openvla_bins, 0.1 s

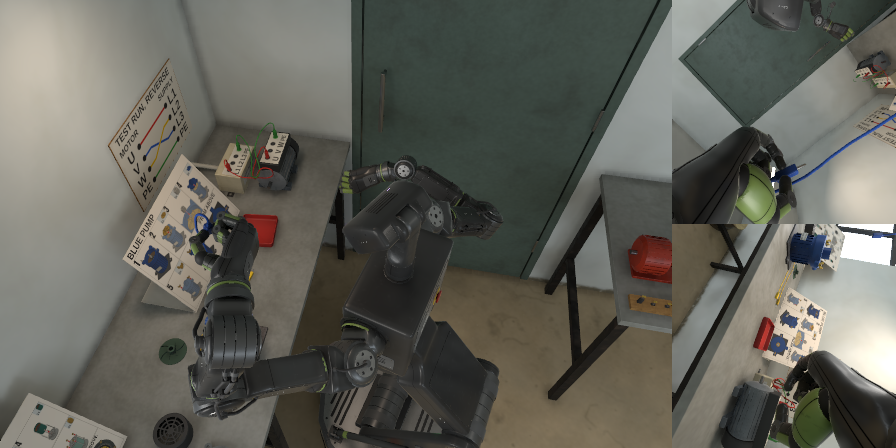R 33 -147 1687, -59 -21 78, -73 56 -40, 8, tips 17 31 106, 18 64 108, 7 43 74, -10 41 66, -22 39 59. L -206 1 789, -73 -51 44, -68 56 -48, 1, tips 18 -35 106, 19 -58 107, 7 -45 62, -10 -43 55, -22 -42 50. Base. Camera 2220, -3 -61 -80

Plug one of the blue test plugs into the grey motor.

128 128 128 128 128 128 21 128 128 128 128 128 128 128 128 128 128 128 128 128 128 128 128 128 128 128 128 128 0 128 128 128 128 128 128 128 128 128 128 128 128 128 128 128 128 128 128
